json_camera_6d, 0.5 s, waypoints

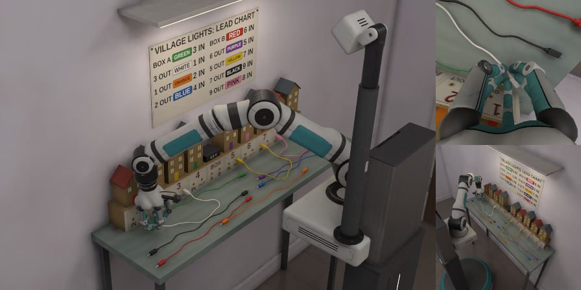R -206 259 2173, 11 84 52, -96 22 -15, 20, tips 0 -16 146, 15 -5 147, 12 14 148, -12 14 147, -15 -5 147. Base. Camera 2229, 1 -86 -50
{"arm": {"position": [-0.206, 0.259, 2.173], "rotation": [0.242, 0.490, -0.837, -0.964, 0.215, -0.153], "gripper": 0.020, "thumb": [0.000, -0.016, 0.146], "index": [0.015, -0.005, 0.147], "middle": [0.012, 0.014, 0.148], "ring": [-0.012, 0.014, 0.147], "little": [-0.015, -0.005, 0.147]}, "base": [0.000, 0.000, 0.000]}

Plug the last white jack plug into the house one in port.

{"arm": {"position": [-0.216, 0.253, 2.163], "rotation": [-0.133, 0.512, -0.849, -0.990, -0.022, 0.142], "gripper": 0.004, "thumb": [0.000, -0.016, 0.146], "index": [0.016, -0.005, 0.147], "middle": [0.002, 0.011, 0.144], "ring": [-0.002, 0.012, 0.143], "little": [-0.015, -0.005, 0.147]}, "base": [0.000, 0.000, 0.000]}
